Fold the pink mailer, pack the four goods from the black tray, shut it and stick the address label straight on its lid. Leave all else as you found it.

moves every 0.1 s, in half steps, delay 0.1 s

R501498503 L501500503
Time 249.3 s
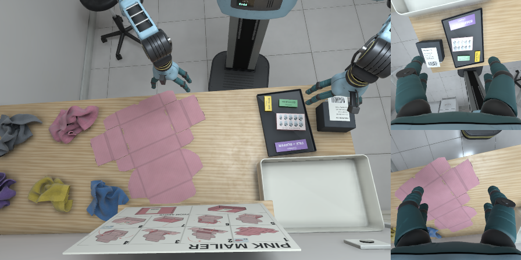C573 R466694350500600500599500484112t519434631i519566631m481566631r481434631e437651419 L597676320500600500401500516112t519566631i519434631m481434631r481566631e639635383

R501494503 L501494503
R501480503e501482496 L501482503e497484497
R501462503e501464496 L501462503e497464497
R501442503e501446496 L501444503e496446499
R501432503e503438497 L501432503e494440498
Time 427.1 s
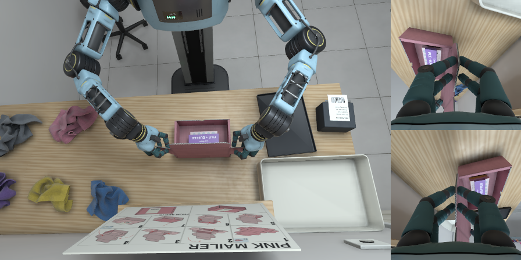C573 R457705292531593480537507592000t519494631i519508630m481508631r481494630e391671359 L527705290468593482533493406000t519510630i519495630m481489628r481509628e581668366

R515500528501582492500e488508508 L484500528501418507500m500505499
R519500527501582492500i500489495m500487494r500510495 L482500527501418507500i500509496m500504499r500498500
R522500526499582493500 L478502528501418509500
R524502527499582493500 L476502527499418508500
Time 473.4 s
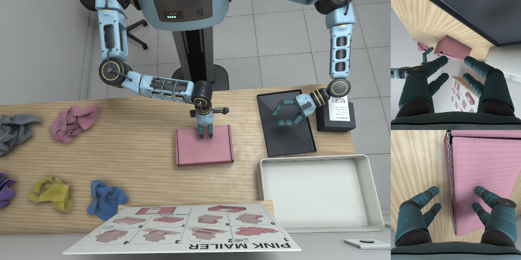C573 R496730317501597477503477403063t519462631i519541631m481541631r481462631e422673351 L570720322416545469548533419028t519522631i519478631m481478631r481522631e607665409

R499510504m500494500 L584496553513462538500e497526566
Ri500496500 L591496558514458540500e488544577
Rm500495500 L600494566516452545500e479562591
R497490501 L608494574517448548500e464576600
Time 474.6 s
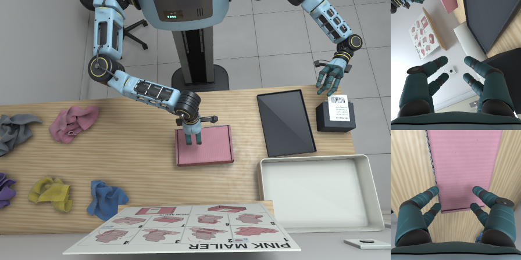C573 R481716303500599489503489401059t519462631i519538631m481537631r481462631e416664350 L618720351451504413540590482028t519522631i519478631m481478631r481522631e588693446

R413474417517500500500 L566544555518444552500e424562517
R433480436513500501500 L558548549516446552500e433548516
R456488461 L550548542515450549500
R475492481 L539542522512458539500
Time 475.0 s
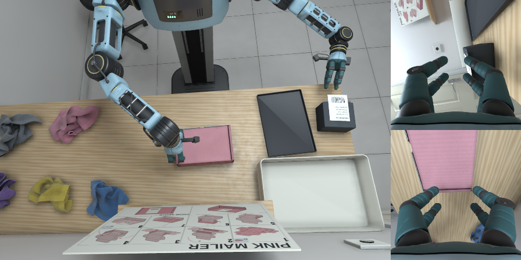C573 R469712291501600499503499400060t519462631i519538631m481537631r481462631e418661349 L628726358474503403519598498028t519522631i519478631m481478631r481522631e580700449

L522528489509472525500
L507514466
L498504467
hold
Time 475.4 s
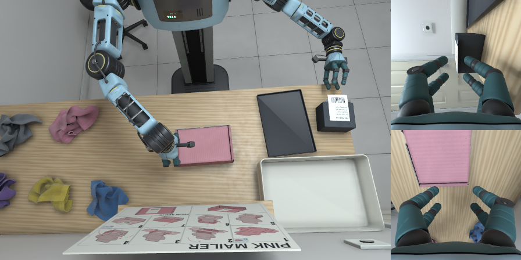C573 R466711288500600500503500400060t519462631i519538631m481538631r481462631e419660349 L633731357492505400500600505028t519522631i519478631m481478631r481522631e576703448

R497500501
hold
hold
hold
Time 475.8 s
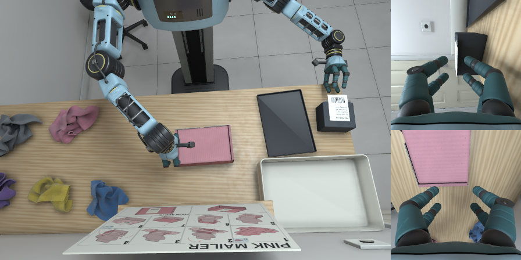C573 R466712288500600500503500400060t519462631i519538631m481538631r481462631e419660349 L633732356492506400500600506028t519522631i519478631m481478631r481522631e576703448

hold
hold
R499498504
L499498502
R499498504
R499498504
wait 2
Rt500504500i500496500m500496500r500503500 L499502487t500495499i500504500m500503500r500497500
Rt500512500i500488500m500488500r500512500 L499504471t500494499i500505500m500505500r500496500
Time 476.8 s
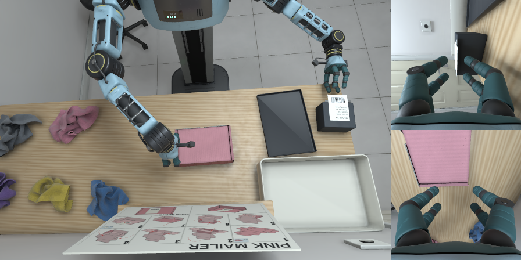C573 R466711288500600500503500400060t519462631i519538631m481538631r481462631e419660349 L633732356492506400500600506028t519522631i519478631m481478631r481522631e576703448

Rt500512500i500488500m500488500 L497506458t500494500i500505500
Rt500512500i500488500m500488500r500512500 L496504455t500495500i500505500m500505500r500496500
Rt500512500i500488500m500488500r500513500 L496502468t500496500i500505500m500505500r500496500
Rt500512500i500488500m500488500r500513500 Lt500495500i500505500m500505500r500496500
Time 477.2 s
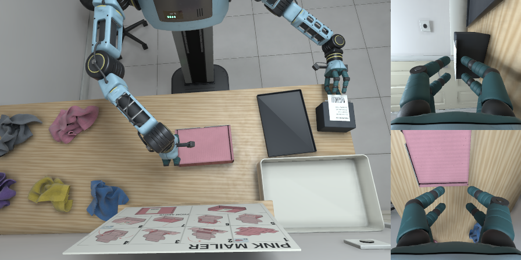C573 R466712288500600500503500400034t519476631i519526631m481525631r481474631e419660349 L633733349492506400500600506016t519515631i519484631m481483631r481518631e577705443

Rt500503499i500496499m500496499r500505499 Lt500495500i500505500m500505500r500496500
Rt500509497i500486496m500486496r500515495 Lt500495500i500505500m500505500r500496500
Rt500503499i500496499m500496499r500504499 Lt500495500i500505500m500505500r500496500
Rt500511497i500486495m500486495r500515495 Lt500495500i500505500m500505500r500496500
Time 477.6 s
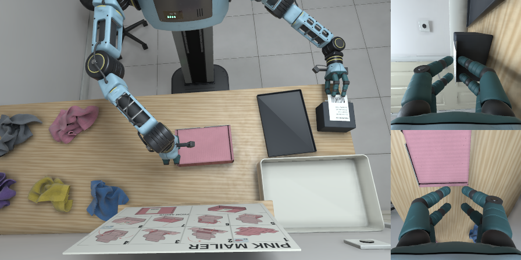C573 R466711288500600500503500400013t519485630i519515630m481514630r481486630e418660349 L633733348492506400500600506004t519509631i519489631m481489631r481514631e577705443

Rt500499502i500501502m500502502r500498502 Lt500495500i500505500m500505500r500496500
Rt500504499i500493498m500493498r500507498 L499494502i500505500m500505500r500496500
Rt500495502i500505503m500506503r500494503 L500478504507500499500i500501500m500500499r500499501
Rt500497501i500504502m500504502r500495502 L501454509513500499500t500492496i500513494m500511495r500491496e515466543
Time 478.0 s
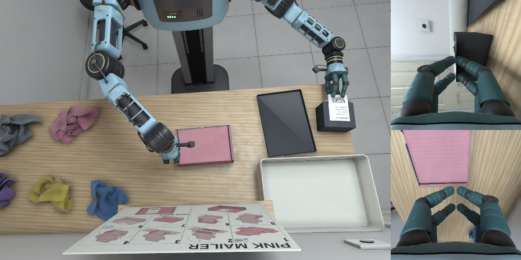C573 R466711288500600500503500400005t519489630i519510629m481510629r481491629e418660349 L633733348492506400500600506000t519506632i519492632m481492631r481510631e577705443

L501420513525498497500t500484491i500524486m500521488r500480489e528436570
L498394516533498498500t500479487i500531479m500528482r500473482
L480380507538496498500e535400579
L455382493535496499500e524414564
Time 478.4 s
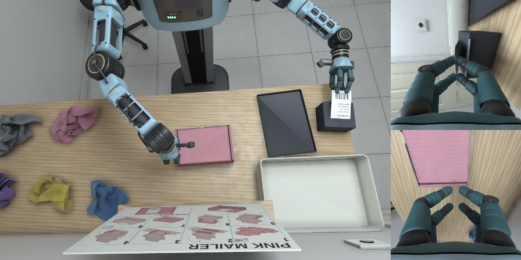C573 R466712288500600500503500400011t519486631i519513631m481513631r481487631e418660349 L634723350493518402501598518000t519504631i519494631m481496630r481507630e581696452

L420412474524496499500r500475484e502452544
L391446465515496500500m500524484e480490529
L375474458e464524516
L368488458503498499500e457542504
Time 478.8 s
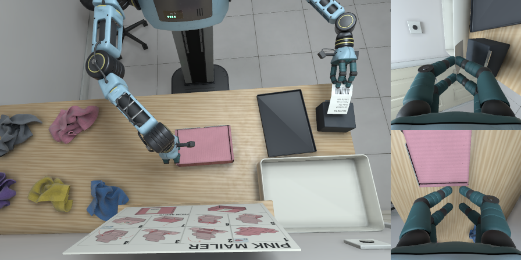C573 R466712288500600500503500400011t519486631i519514631m481514631r481486631e419660349 L621708346496535406501594535000t519504630i519494631m481496629r481507629e581686462

L367494455500498500500e454554492
L369496450500498500500e463550485
L378496434e482550465
L388496418500498500500e492558441
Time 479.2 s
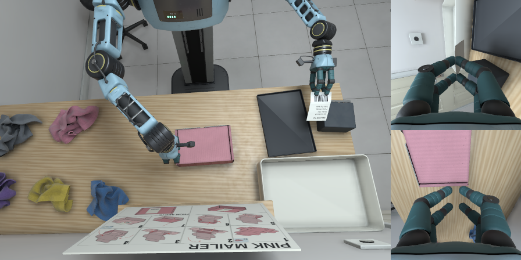C573 R466711288500600500503500400011t519486631i519514631m481514631r481486631e419660349 L600707338498536407501593536000t519504630i519494631m481496629r481507629e574694460

L397496407e500562420
L401496404500498500500e493568405
L397498409
L389498417502498501500
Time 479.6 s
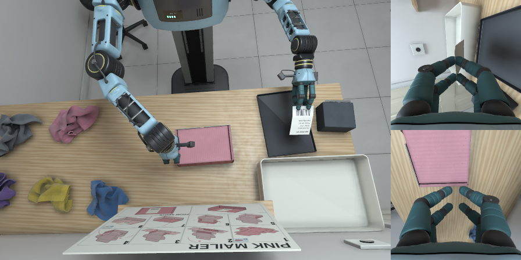C573 R466712288500600500503500400011t519486631i519514631m481514631r481486631e419660349 L583707323499536407500593536000t519504630i519494631m481496629r481507629e573705447

L380498428503498499500
L372498438503498499500
L367498451503498499500
L362498462
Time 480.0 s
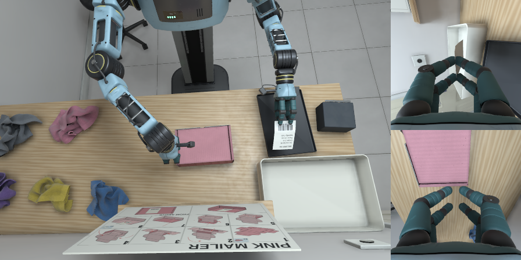C573 R466711288500600500503500400011t519486631i519514631m481514631r481486631e418660349 L564707311501536407500593536000t519504630i519494631m481496629r481507629e562715432

L360496478500498500500
L357496492500498500500
L357496507500498500500
L358496516500498500500
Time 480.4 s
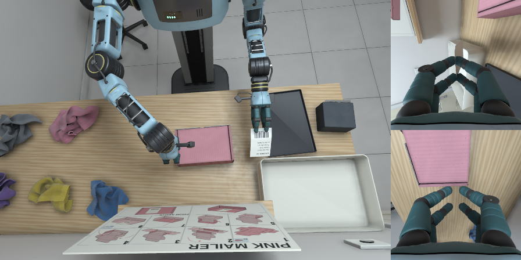C573 R466712288500600500503500400011t519486631i519514631m481514631r481486631e418660349 L544707307502537407499593537000t519504630i519494631m481496629r481507629e549719428

L361498517502498501500
L364498510502498501500e410492498
L364500495502498501500e445496471
L365502482e477502445
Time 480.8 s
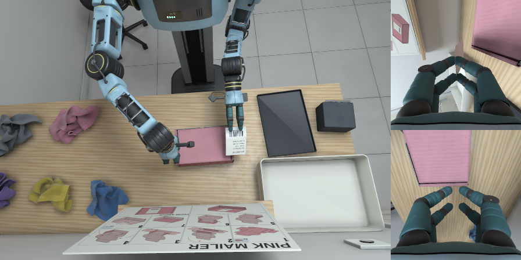C573 R466711288500600500503500400011t519486631i519514631m481514631r481486631e419660349 L519707309504538407499593538000t519504630i519494631m481496629r481507629e529719427

L367508481i500530479e491502436
L373514488500500500500e498502436
L390516499e503500445
L413516506e505500455
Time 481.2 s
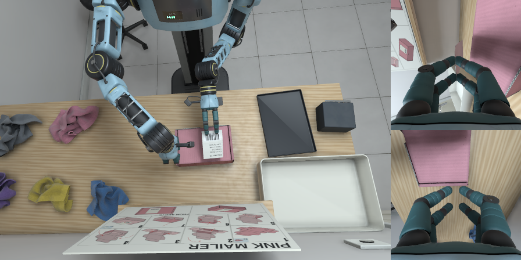C573 R466712288500600500503500400011t519486631i519514631m481514631r481486631e418660349 L500708306505538408498593538000t519504630i519494631m481496629r481507629e527719420

L447512509e507500471
hold
L492502503
hold
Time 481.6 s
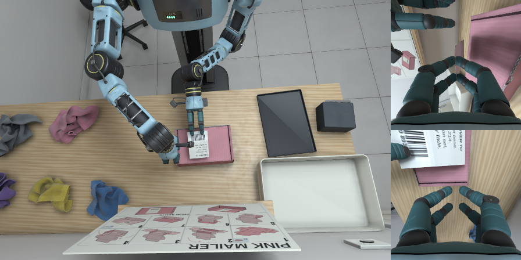C573 R465711288500600500503500400011t519486631i519514631m481514631r481486631e418660349 L488710307505538408498593538000t519504630i519494631m481496629r481507629e528719414

hold
hold
hold
L504500501
R503498503
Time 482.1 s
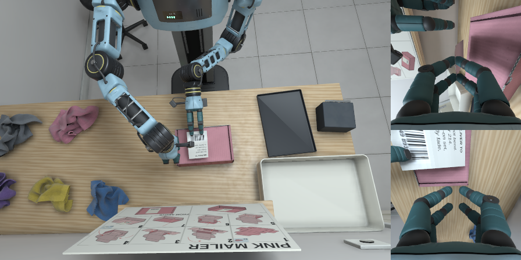C573 R466712288500600500503500400011t519486631i519514631m481514631r481486631e418660349 L488710307505538408498592538000t519504630i519494631m481496629r481507629e528719414

L504500501
hold
hold
hold
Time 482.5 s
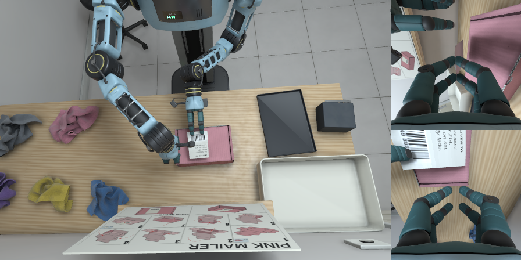C573 R466711288500600500503500400011t519486631i519514631m481514631r481486631e419660349 L489711307505538408498592538000t519504630i519494631m481496629r481507629e529719414

L501516503502500494500
L500532504509502489500
L500544506516504487500
L501548509523504490500
L499548513532502496500t499481489i500531478m500523485r500476485
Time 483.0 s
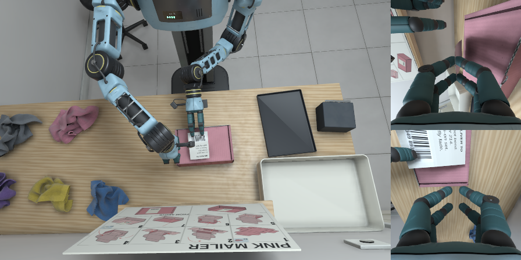C573 R466711288500600500503500400011t519486631i519514631m481514631r481486631e419660349 L489716307506543410504590543000t519504630i519494631m481496629r481507629e529719414

R501500503 L498546514538500498500e489496478
R509504504 L498542516540500501500e499496465
R523508503 L498538516538500502500e508496458
R548518504500498500500 L499528513529500503500e506498468
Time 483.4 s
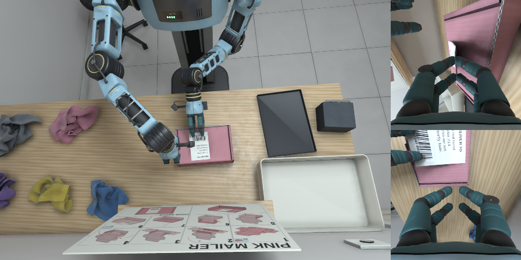C573 R466712288500600500503500400011t519486631i519514631m481514631r481486631e419660349 L488723309506557418505582558000t519504630i519494631m481496629r481507629e527719412

R571528505
R588536507500496500500 L502504505
R592540507
R584538506
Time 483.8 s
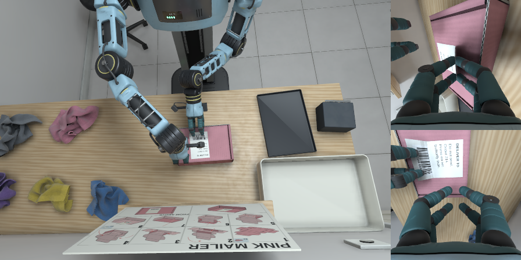C573 R477717288500600501504501400011t519486631i519514631m481514631r481486631e433661349 L488727311505567426504574567000t518504630i519494631m481496629r481507629e528718408

R571532507
R545520505
hold
hold
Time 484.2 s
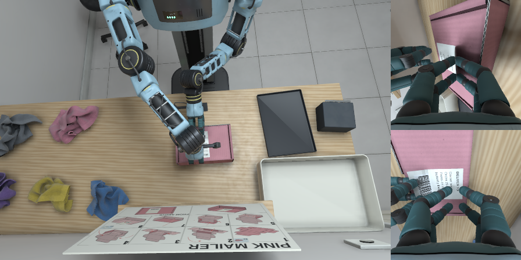C573 R488722289500600501505501400011t519486631i519514631m481514631r481486631e447660353 L489727311505567426504574567000t518504630i519494631m481496629r481507629e528718408

hold
hold
hold
hold
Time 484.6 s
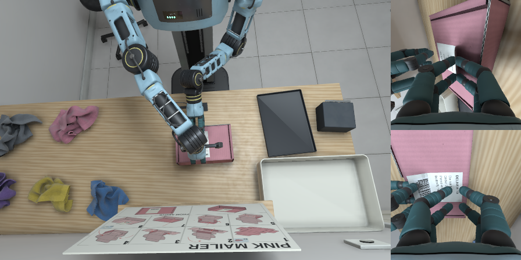C573 R489722289500600500505500400011t519486631i519514631m481514631r481486631e448660353 L489727311505567426504574567000t518504630i519494631m481496629r481507629e528718408

hold
hold
R500512504e516512509
R501524507e524516510
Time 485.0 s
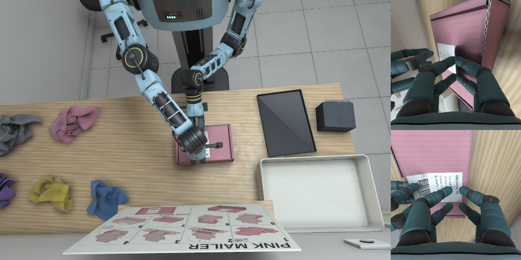C573 R489722289500600500505500400011t519486631i519514631m481514631r481486631e448661354 L489727311505567426504574567000t518504630i519494631m481496629r481507629e528718408

R503538510500502500500e531516515
R503540510e523510513
R501536507497502501500e522508511
R500532506e518508509
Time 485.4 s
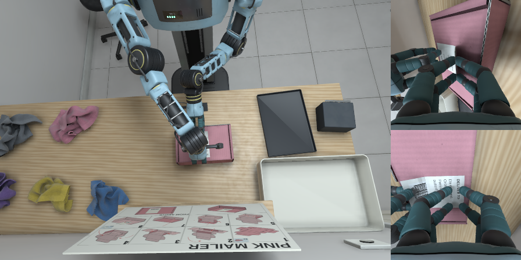C573 R490728289500600500504500400011t519486631i519514631m481514631r481486631e452663356 L489727311505567426504574567000t518504630i519494631m481496629r481507629e528718408

R498524506e512506507
R497518507500500500500e507506505
Re503506503
Ri500501501m500501501
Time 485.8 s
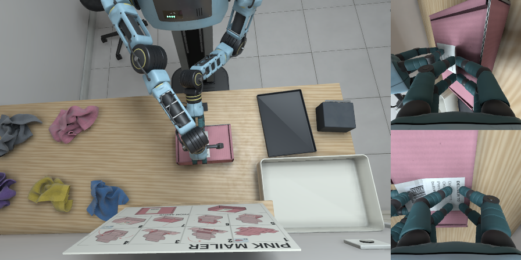C573 R490729289500600499504499400011t519486631i519513630m481513630r481486631e454663357 L489727311505567426504574567000t518504630i519494631m481496629r481507629e528718408

hold
Rm500502501
Ri500502501 Lt500481488i500531477m500523486r500476486
Rt500499501
Rm500502502 Lt500490495i500517490m500512494r500487494
Ri500502502r500499501 Lt499500500i500500501m500500499r500500499
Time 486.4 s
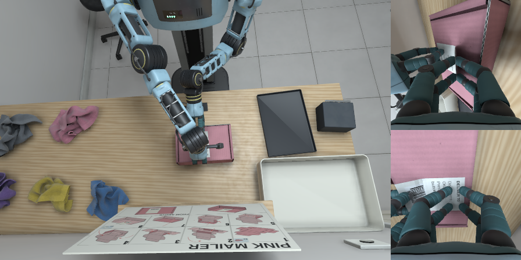C573 R490729289500600499504499400011t519487631i519513630m481513630r481486631e454663357 L489727311505567426504574567000t519504630i519494631m481496630r481507630e528718408

Rm500502502 L500498500t500502500i500498500m500498500r500502500
Rt500498501 Lt500504500i500496500m500496500r500504500
Rm500503502 L500498500t500512500i500489499m500489500r500511500
L500498500t500522500i500481500m500481501r500522501
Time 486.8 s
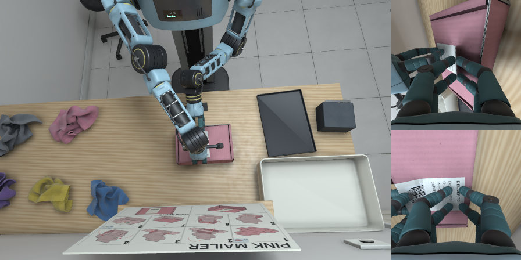C573 R490729289500600498504498400011t519487631i519513631m481513631r481486631e454663357 L488727311505567426504574567000t519507631i519491631m481494630r481510630e528718408

Lt500523499i500484500m500483501r500524500
Ri500503502 Lt500519498i500490500m500488501r500521499
Rm500504502 Lt500514499r500516499
Rt500498500 Lt500512500
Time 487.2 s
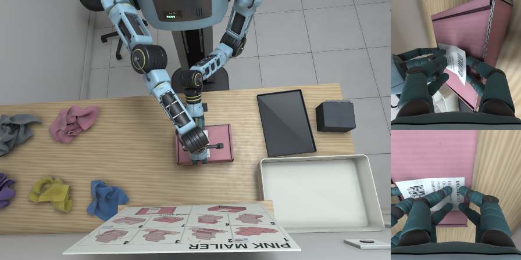C573 R490729289500600499504499400010t519486631i519513631m481513631r481486631e454662357 L488726310505567426504574567034t519525629i519475631m481476631r481528630e528718407

Ri500504502m500505502 Lt500502501i500506499m500506499r500500501
L501504509t500492499i500517495m500516495r500486498
Ri500505501 Lt500484497i500527490m500526490r500474493
Rm500506502 L500498504t500484496i500526489m500525489r500473491
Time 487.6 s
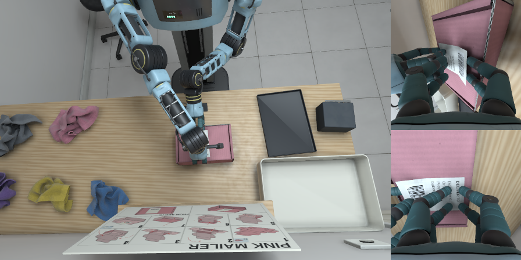C573 R490729289500600499504499400012t519485631i519513631m481513631r481486631e454663357 L488726310505567426504574567023t519523629i519483629m481484629r481524629e528718408

Rt500500501 Lt500493499i500510496m500510496r500487496
Rt500500501i500505502 L499494502t500512504i500478507m500478507r500516504
L499494502t500516505i500472508m500471508r500519505
Ri500505502m500506502 L499494502t500513504m500474507r500521505
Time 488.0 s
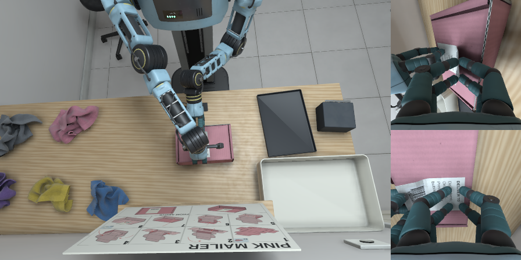C573 R490729290500600499504499400012t519486631i519514631m481514631r481487631e454663357 L489726311505567426504574567012t519518629i519490627m481490627r481516629e528718408

Rt500499500r500498501 Lt500504501i500489502m500489502r500515502
Li500498500m500499500r500509501
Rm500505503 L502498501i500502500m500502500
Lr500505500
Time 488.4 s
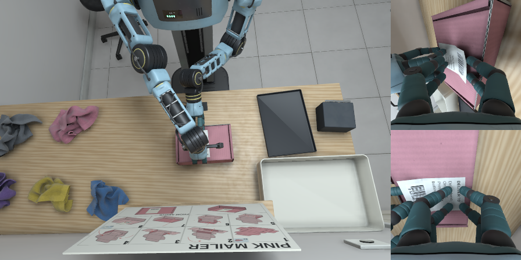C573 R490729290500600499504499400012t519486631i519514631m481514631r481487631e454663357 L488725311505567426504574567037t519526631i519473631m481473631r481529632e528718407

L500494504r500504500
L500490511r500503500
Rr500498500 L499482519r500502500
Ri500505502 L499478523r500496499
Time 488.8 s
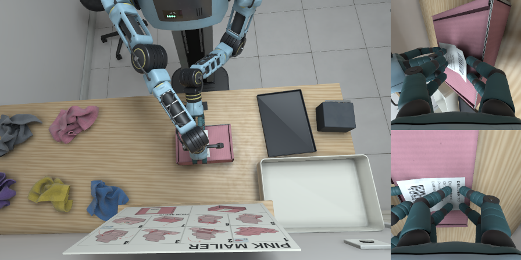C573 R490729290500600498504498400012t519485631i519514631m481514631r481486631e454663357 L488724312505567426504574567035t519526631i519474631m481474631r481532632e528718408

Rt500501500m500506502 L498478525r500494499
L498478525r500494499
Rm500506503 L498482521
Rm500506503 L499488513
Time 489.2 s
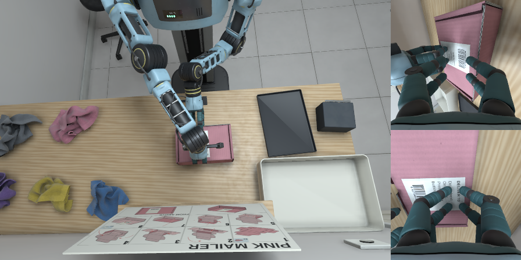C573 R490729290500600498504498400012t519486631i519514631m481514631r481485631e454663357 L488720316505567426504574567035t519526631i519474631m481474631r481527631e527718410

hold
Ri500505503
hold
Rm500507503r500501500
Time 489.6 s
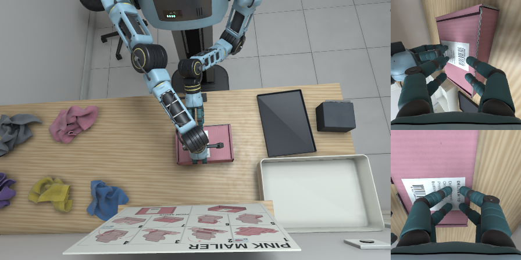C573 R490729290500600498504498400011t519486631i519514631m481513631r481485631e454663357 L488719317505567426504574567035t519526631i519474631m481474631r481526631e527718410

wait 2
L499502497
Ri500506502 L498502495
hold
Rm500508502
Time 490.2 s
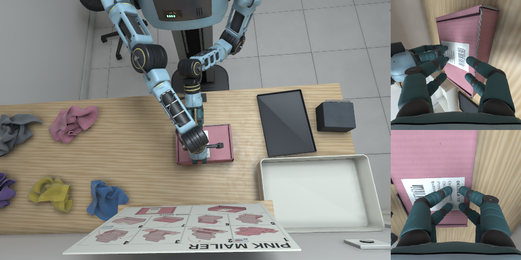C573 R490729289500600498504498400011t519486631i519513631m481513631r481486631e454663357 L488719317505567426504574567035t519526631i519474631m481474631r481526631e527718410

Ri500507502
Rm500509502
Rt500499500m500509503
L504498500
L520484504
L543470506
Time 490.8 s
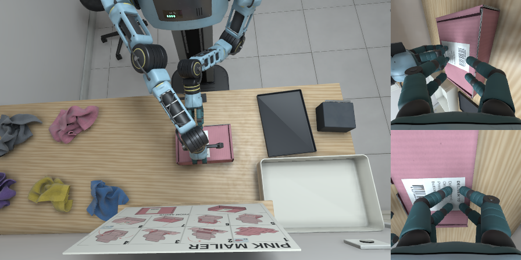C573 R490729290500600498504498400011t519486631i519514631m481514631r481486631e454663357 L489719317505567426504574567035t519526631i519474631m481474631r481526631e527718410

L578462505
R498514506 L609462503503502499500
R499500504i500507503e491508494 L631466495510506496500
R500484506504500500500e476516490 L639466487522512494500
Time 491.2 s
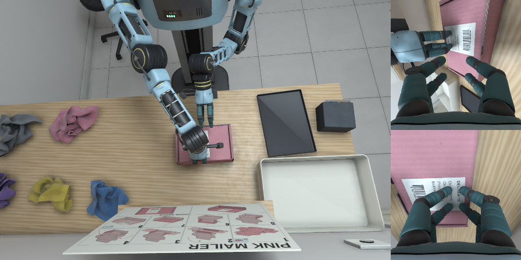C573 R490729290500600499504499400012t519486631i519514631m481514631r481486631e454663357 L503713318504568427505573568035t519526631i519474631m481474631r481526631e533719411

R500474522 L631466480536522491500
R497470540i500503501 L617466478548528489500
R492476551i500496499m500496499 L589468482545528490500
R489486549i500495498m500493498 L556470484533526492500e560464399
